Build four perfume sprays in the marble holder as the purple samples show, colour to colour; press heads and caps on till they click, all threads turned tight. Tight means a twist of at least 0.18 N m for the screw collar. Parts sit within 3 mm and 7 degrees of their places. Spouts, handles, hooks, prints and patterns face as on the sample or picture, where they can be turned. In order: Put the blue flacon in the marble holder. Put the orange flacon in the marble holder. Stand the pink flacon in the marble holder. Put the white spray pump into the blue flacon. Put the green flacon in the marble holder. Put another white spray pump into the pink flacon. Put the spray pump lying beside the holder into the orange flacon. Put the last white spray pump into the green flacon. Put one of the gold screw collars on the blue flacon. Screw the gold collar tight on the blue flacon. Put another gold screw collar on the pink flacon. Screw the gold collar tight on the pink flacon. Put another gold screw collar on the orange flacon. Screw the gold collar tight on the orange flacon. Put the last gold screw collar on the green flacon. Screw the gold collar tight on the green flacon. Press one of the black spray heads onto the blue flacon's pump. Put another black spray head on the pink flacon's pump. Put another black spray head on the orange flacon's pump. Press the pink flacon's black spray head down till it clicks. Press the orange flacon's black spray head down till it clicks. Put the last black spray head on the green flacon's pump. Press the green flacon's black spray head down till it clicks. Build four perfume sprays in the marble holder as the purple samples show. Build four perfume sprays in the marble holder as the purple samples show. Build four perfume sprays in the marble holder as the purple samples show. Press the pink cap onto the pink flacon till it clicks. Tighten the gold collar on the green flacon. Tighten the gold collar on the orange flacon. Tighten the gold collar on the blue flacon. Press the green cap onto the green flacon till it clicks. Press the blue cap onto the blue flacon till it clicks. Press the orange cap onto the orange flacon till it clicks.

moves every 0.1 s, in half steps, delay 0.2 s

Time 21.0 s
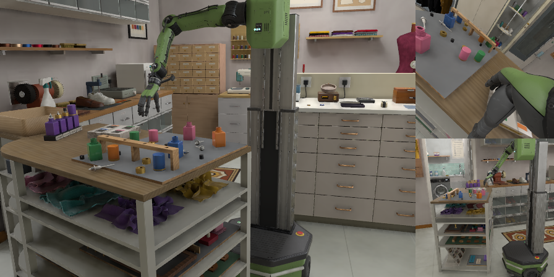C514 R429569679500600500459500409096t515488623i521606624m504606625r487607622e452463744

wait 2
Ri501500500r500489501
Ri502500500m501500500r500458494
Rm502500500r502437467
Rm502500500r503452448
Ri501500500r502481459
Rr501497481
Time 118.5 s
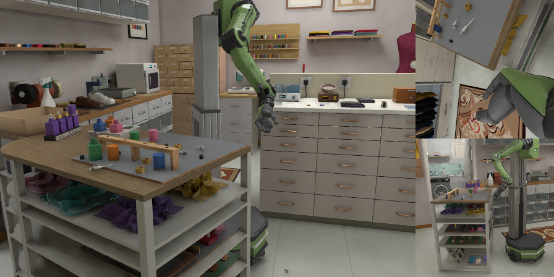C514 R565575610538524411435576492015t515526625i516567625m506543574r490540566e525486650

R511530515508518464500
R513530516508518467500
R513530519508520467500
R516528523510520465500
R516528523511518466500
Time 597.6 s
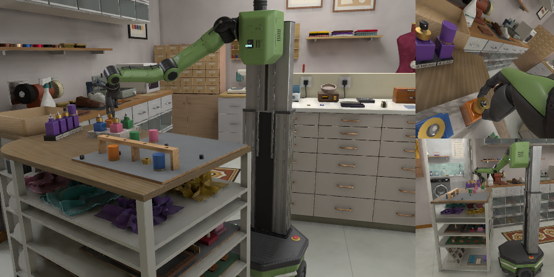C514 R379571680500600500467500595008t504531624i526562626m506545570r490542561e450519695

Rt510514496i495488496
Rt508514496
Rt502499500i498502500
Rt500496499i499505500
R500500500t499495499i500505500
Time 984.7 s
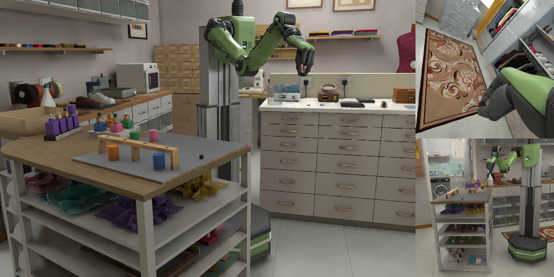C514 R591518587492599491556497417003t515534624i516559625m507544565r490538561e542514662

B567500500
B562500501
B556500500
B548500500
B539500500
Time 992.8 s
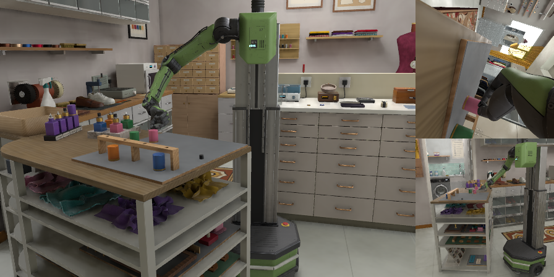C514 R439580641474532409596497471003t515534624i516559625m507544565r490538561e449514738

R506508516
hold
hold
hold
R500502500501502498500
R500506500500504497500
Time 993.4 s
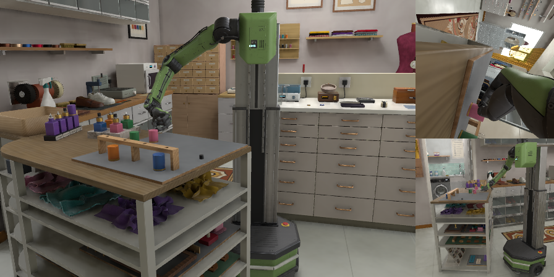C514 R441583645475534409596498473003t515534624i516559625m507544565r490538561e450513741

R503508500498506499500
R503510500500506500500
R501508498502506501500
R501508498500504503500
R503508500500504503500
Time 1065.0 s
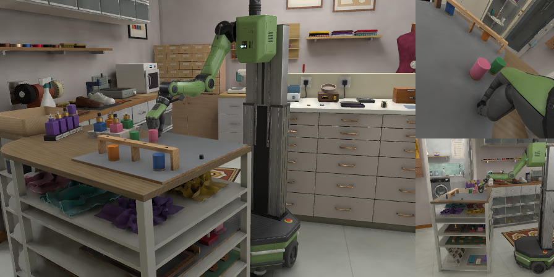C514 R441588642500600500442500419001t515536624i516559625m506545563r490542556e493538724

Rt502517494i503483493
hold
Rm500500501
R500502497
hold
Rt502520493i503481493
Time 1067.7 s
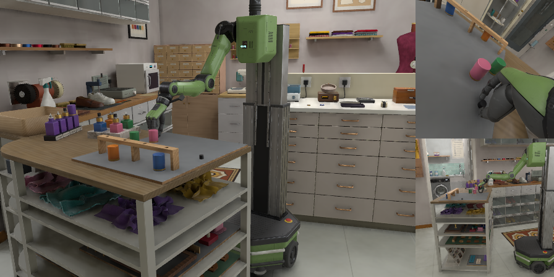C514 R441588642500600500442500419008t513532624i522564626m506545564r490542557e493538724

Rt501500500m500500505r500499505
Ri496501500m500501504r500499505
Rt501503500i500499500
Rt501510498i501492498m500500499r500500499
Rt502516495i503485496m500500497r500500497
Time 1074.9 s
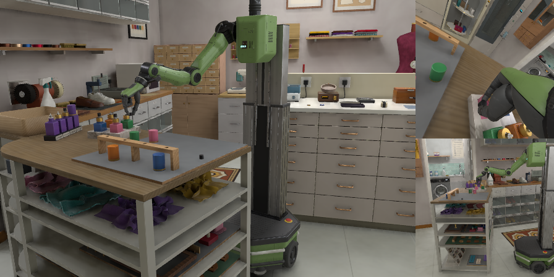C514 R408564653494600497422493438002t515536624i515561625m506545562r490543556e476529726

R428482562500524500500
R433488561500524500500
R440494558500522500500
R449500555500520500500
R458502549500518500500
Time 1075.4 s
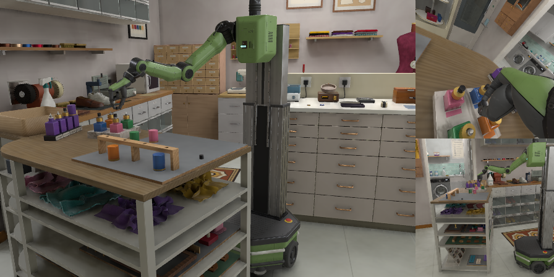C514 R389559667493600497410493456002t515536624i515561625m506545562r490543556e466523732

R465504544500516500500
R472506537500514500500
R478506528500510500500
R486506520500506500500
hold
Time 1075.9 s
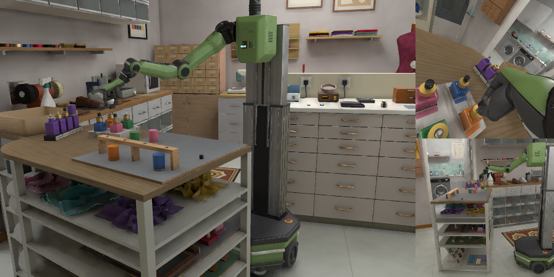C514 R380560678494600497405493469002t515536624i515561625m506545562r490543556e461520736

hold
hold
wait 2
R501504498501502496500
R502508494501502491500
R502510494502502494500
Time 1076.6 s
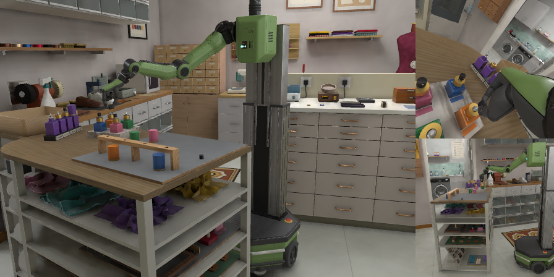C514 R379561680494600498405493471002t515536624i515561625m506545562r490543556e461520737

R501508498
R502506501
R499504502
R500504500500500500500
hold
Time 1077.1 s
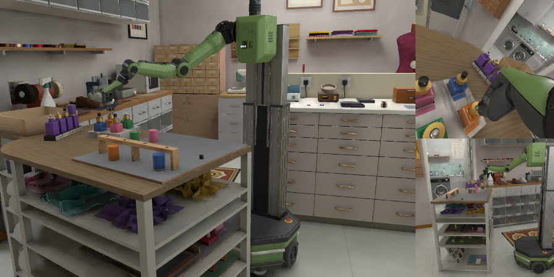C514 R379563680497600498404497472002t515536624i515561625m506545562r490543556e460518735

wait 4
R500498500
hold
R499500502
R499504502
R500506500
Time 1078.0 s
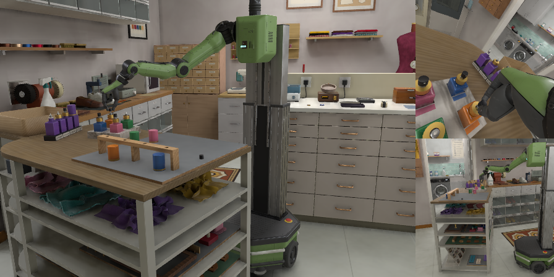C514 R379563680497600498404497472002t515536624i515561625m506545562r490543556e460518735

R500506500
hold
hold
hold
R500506500
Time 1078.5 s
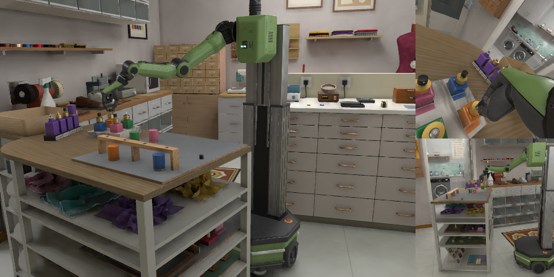C514 R379564680497600498404497472002t515536624i515561625m506545562r490543556e460518735

R501508498
R501510498
hold
R502510501
hold
hold
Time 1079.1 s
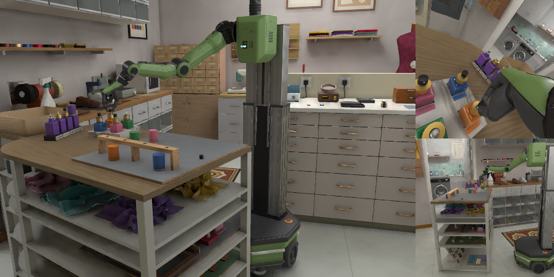C514 R379564680497600498404497472002t515536623i515561625m506545562r490543556e460518735

hold
R502512501
R502514501
hold
R502514501
R502514501501500498500
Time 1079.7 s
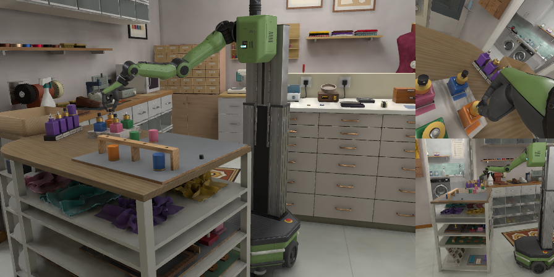C514 R379564680497600498404496472002t515536623i515561625m506545562r490543556e460518735

hold
hold
R502516501
R502518501
hold
hold
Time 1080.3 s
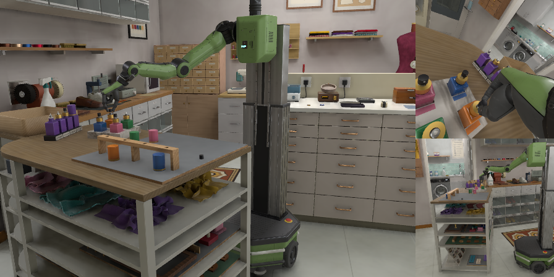C514 R379564680497600498404496472002t515536623i515561625m506545562r490543556e460518735

hold
R502510501
R502508501
R500504500
R500500500
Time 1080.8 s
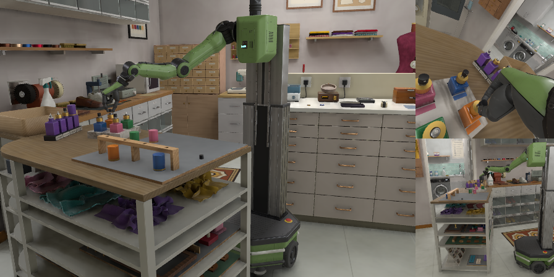C514 R379565680497600498404496472002t515536623i516561625m506545562r490543556e460518735

hold
hold
hold
Rt501514496i502486496
R501500498t501511497i502488497
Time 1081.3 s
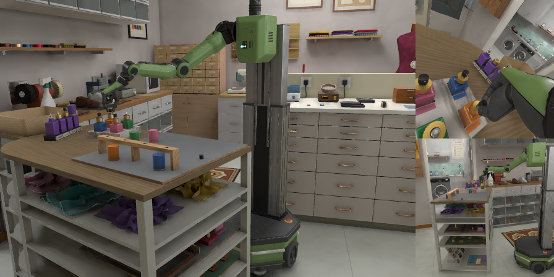C514 R379564680497600498404497472002t515536623i516561625m506545562r490543556e460518735

Rt501509497i502490497
R500502500t501507498i502491497
Rt500506498i501492497
Ri501493498m500500501
Rt501506499i501494499r500500501
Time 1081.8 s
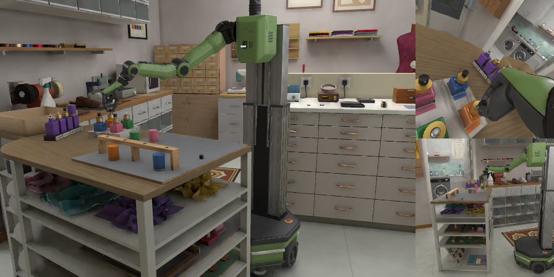C514 R379564680497600498404497472003t515535624i516561625m506545562r490543556e460518735

Rt501505499
Rt501504499i500496499m500500501
Rt500501499i500498499m500500501
Rt500499500i500501500m500500499r500500499
Rt500498500i500502500m500500499
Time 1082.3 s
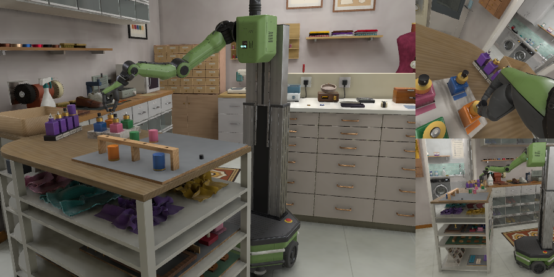C514 R379564680497600498404497472003t515535624i516562625m506545563r490543557e460518735

Rt500497500i500503500
Rt500497500
Rt500496500m500499505r500498504
Ri499501500m500498507r500499505
Rt500497500m500499508r500499506
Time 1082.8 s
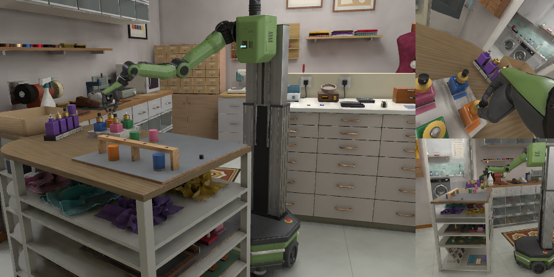C514 R379565680497600498404497472008t515532624i516565625m506545563r490543556e460518735

Rr500499506
Rm500501504r500499505
Rm500500502
Rm500500502
R500496500
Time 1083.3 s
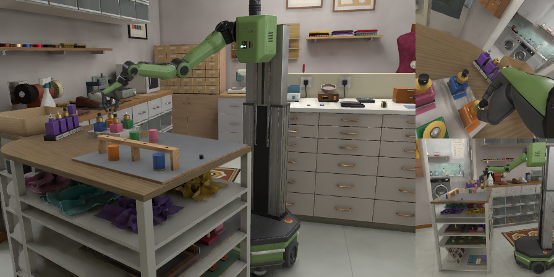C514 R379565680497600498404497472012t515528624i515566625m507543572r490540565e460518735

R500482500
R500464500500502500500
R500452500
R502452501
R502468501
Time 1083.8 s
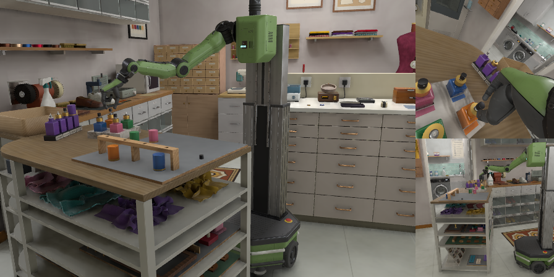C514 R379560680497600498404497473012t515528624i515566625m507543574r490540566e460518735

R500488500500500500500
hold
hold
Rt501500500i500501500
Rt515504501i500511501m499500506r500500502
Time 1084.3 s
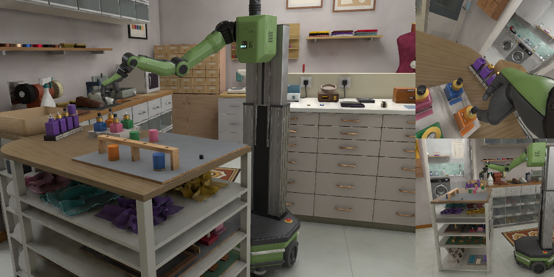C514 R379555680497600499404497473012t515528624i515566625m507543574r490540566e459517735

Rt539523492i499538497m498511531r500499516
Rt548542477i506560484m496553550r497525547
Rt533555462i511559473m497597527r493576546
Rt501555458i509536477m500594492r493597514
Rt489535472i506515487m502554476r496571485
Rt492514488i503505494m502516488r499529483
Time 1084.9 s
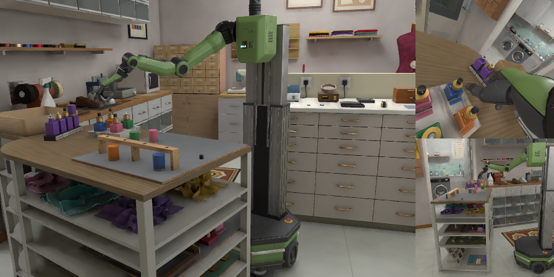C514 R379555680497600499404497473030t568568603i520627612m502598627r487569617e459517735

Rt493504499m500505495r500510491
Rt496502500m500502498r500506495 B500500501
Rr500504496 B500500509
Rt501500499 B500500525
R502498497 B500500544
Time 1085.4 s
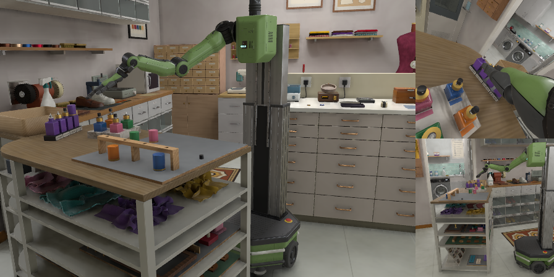C514 R379555680497600499404497473030t557603575i527643597m504653603r482643599e459517735

R505498493t499500500 B500500558
B500500567
B500500571
R502500501 B500500570
B500500562
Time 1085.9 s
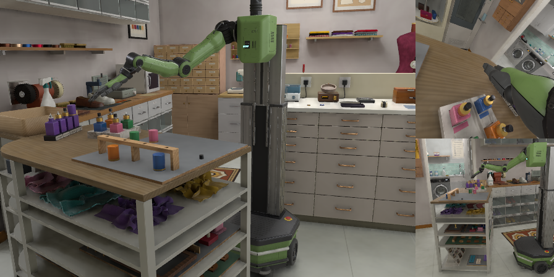C514 R394555651497600498409497458030t556604574i527643597m504653602r482645598e464517719

B500500550
R499500502 B500500534
B501500516
R495500504 B506500500
B518500489
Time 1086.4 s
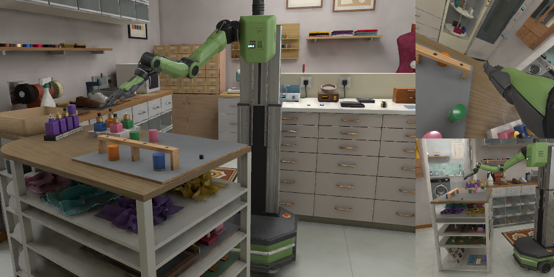C514 R419555618498600498419497441030t555604575i527643597m504653602r482645598e474517698

B534499482
B547499476
R497506491 B557499472
B563498470
B565498467
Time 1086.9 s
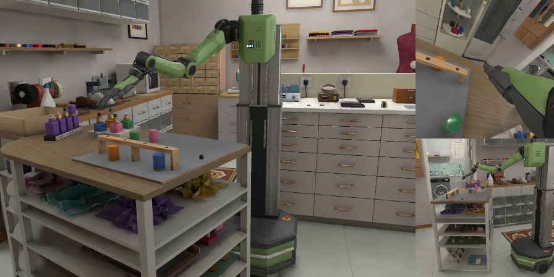C514 R411554613497600497417496444030t555604575i527643597m504653602r482645598e469517691

B563498469
B557499473
B548499477
B535499483
R504496505 B520500490
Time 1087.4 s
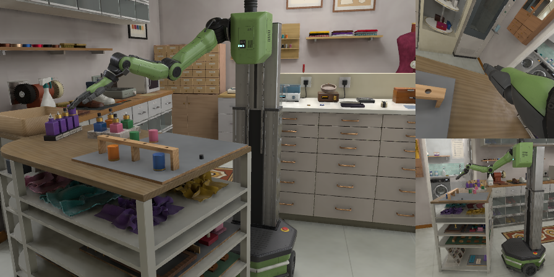C514 R387555600497600498412497453030t555604575i527643597m504653602r482645598e453517671

hold
hold
hold
hold
hold
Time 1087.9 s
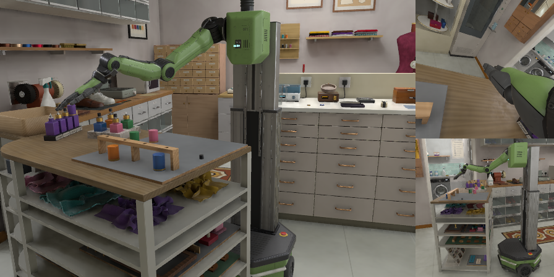C514 R379555597497600498410497456030t555604575i527643597m504653602r482645598e448517666

hold
hold
hold
R483500510495502507500
R462504520492504514500
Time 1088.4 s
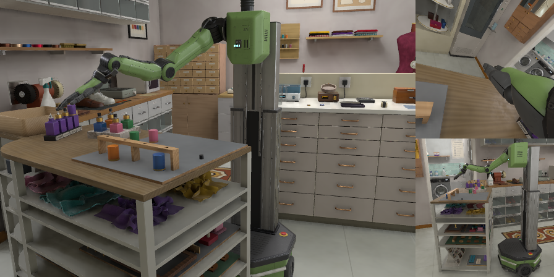C514 R379555597497600498410497456030t555604575i527643597m504653602r482645598e448517666

R442506535488504521500
R428504547484504526500
R423504558484502530500
R424504567483500535500
R430506573485496536500
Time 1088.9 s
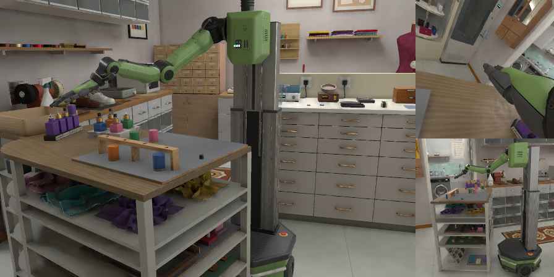C514 R368555603484598491410482459030t555604575i527643597m504653602r482645598e446520673

R435506579486494534500
R447506583486488534500
R459510583489484534500
R476512583491478530500
R488512580493474527500
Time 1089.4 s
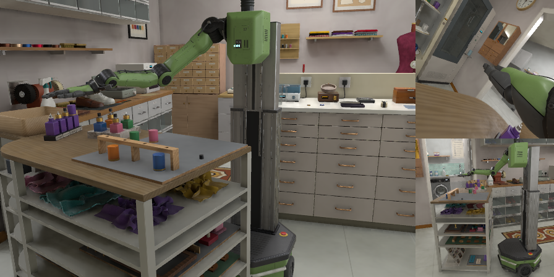C514 R350556620457587477422451460030t555604575i527643597m504653602r482645598e441525694

R505516574495470521500
R517520570496468517500
R531524563498464513500
R543524561499462509500
R552526558500462503500
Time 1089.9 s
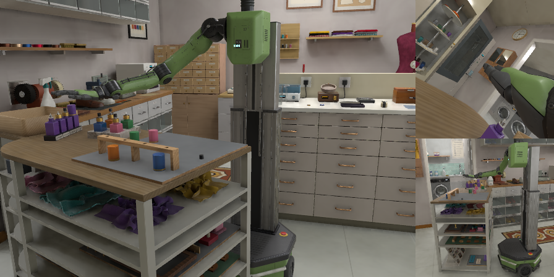C514 R348560640447575460446434448030t555604575i527643597m504653602r482645598e440525718

R559528558501462498500
R565530557502464494500
R568532557504466491500
R565532550502470490500
R560530547502474490500
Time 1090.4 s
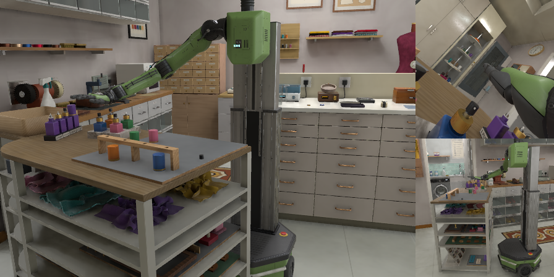C514 R361567654461573445467433434030t555604575i527643597m504653602r482645598e440519735

R550528540502480490500
R542524534502486490500
R533522526501490491500
R525516520502492494500
R515508510
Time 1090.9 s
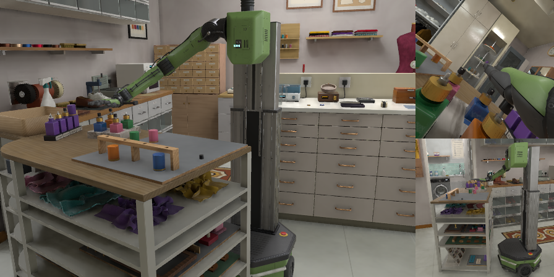C514 R376574665479577440476436426030t555604575i527643597m504653602r482645598e442516744

R505502503
hold
hold
R497506498499502504500
R494510498500504507500
R496512499499504504500
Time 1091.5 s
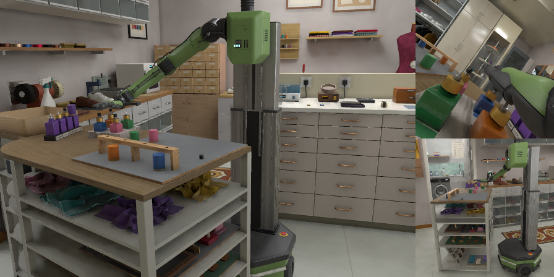C514 R379577668483578440477438425030t555604575i527643597m504653602r482645598e442516745

R498510499499504502500
hold
R500504500500502500500
hold
R500500500
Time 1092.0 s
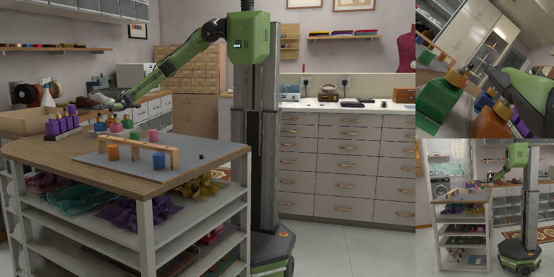C514 R378579668479577440477436426030t555604575i527643597m504653602r482645598e444519744

hold
hold
hold
hold
R500502500500502500500
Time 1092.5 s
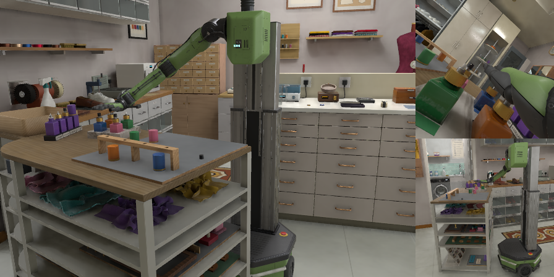C514 R378579668479577440477437426030t555604575i527643597m504653602r482645598e444519744

R500506500
R500508500498504499500
R500508500
R500508500500504497500
R500510500
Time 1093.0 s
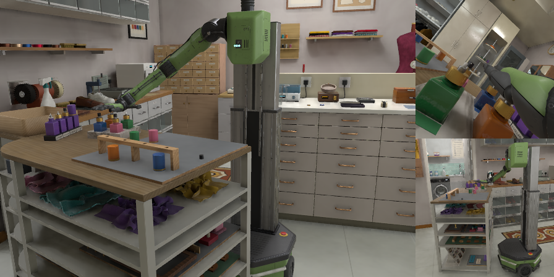C514 R378580668478577440475436427030t555604575i527643597m504653602r482645598e444519743

R500510500
hold
hold
hold
hold
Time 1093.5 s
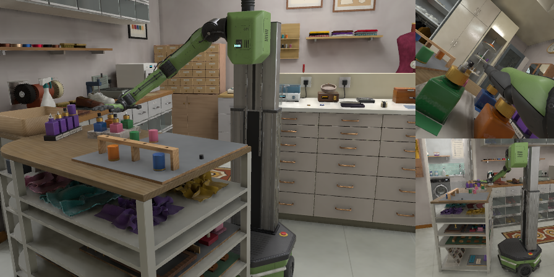C514 R378580668478578441474437427030t555604575i527643597m504653602r482645598e444520743

R499510502
R499512502497502498500
R499516502497504498500
R500516503
hold
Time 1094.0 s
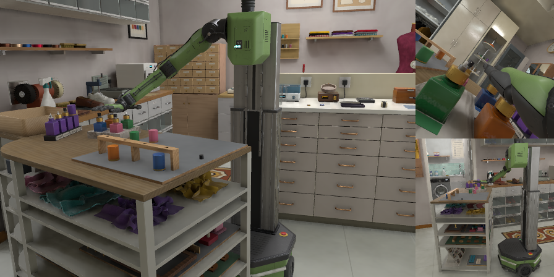C514 R378581668478578441473437427030t555604575i527643597m504653602r482645598e444520743

R500514503
hold
hold
R500516503
R500518503496504499500
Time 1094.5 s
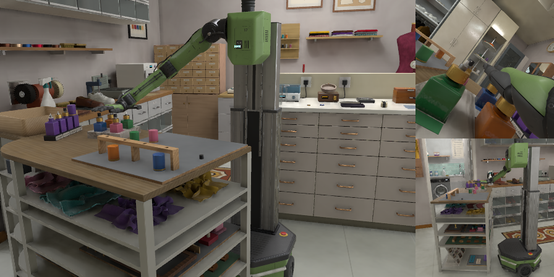C514 R378581668478578442473437427030t555604575i527643597m504653602r482645598e444520743

R500520503
hold
R500520503495502497500
R499520504
hold
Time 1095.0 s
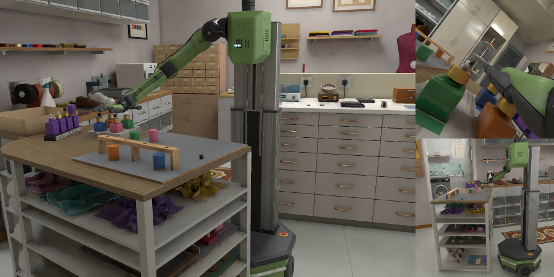C514 R378581668477578442472437427030t555604575i527643597m504653602r482645598e445520743

hold
hold
R500510500497500500500
R500504500497498500500
R500500500497496500500
